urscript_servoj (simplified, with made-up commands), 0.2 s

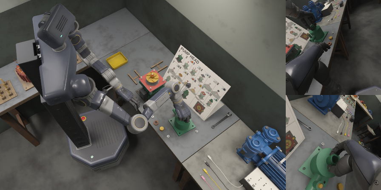R joints 37 66 -84 66 29 -93 102, 590 -338 104, 0 0 -100, 29 -96 0, 26, tips 15 26 124, 24 67 125, 6 67 125, -10 40 63, -21 39 57. L joints 23 14 -90 109 6 -66 34, 278 -143 88, -11 -23 -97, -74 67 -7, 96, tips 15 30 112, 21 -123 113, 4 -122 114, -13 -124 110, -29 -121 89. Torso joints 574. Base. Camera 186 -902 1466, 14 50 -86, 95 -31 -3
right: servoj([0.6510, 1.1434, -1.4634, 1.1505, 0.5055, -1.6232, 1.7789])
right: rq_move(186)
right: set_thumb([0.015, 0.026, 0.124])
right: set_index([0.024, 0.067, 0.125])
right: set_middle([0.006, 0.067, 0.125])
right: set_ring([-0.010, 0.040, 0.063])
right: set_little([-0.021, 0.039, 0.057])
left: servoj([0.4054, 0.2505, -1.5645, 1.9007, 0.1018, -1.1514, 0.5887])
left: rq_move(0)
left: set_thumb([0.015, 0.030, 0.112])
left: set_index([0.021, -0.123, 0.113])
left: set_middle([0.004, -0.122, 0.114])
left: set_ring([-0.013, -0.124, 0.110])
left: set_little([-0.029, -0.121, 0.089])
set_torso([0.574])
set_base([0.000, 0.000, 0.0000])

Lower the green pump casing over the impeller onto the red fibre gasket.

right: servoj([0.6512, 1.1439, -1.4623, 1.1509, 0.5056, -1.6245, 1.7788])
right: rq_move(225)
right: set_thumb([0.017, 0.048, 0.116])
right: set_index([0.022, 0.056, 0.122])
right: set_middle([0.005, 0.054, 0.121])
right: set_ring([-0.010, 0.040, 0.060])
right: set_little([-0.020, 0.040, 0.055])
left: rq_move(12)
left: set_thumb([0.016, 0.018, 0.120])
left: set_index([0.016, -0.109, 0.122])
left: set_middle([0.005, -0.054, 0.099])
left: set_ring([-0.013, -0.060, 0.107])
left: set_little([-0.026, -0.081, 0.107])
set_base([0.000, 0.000, -0.0001])
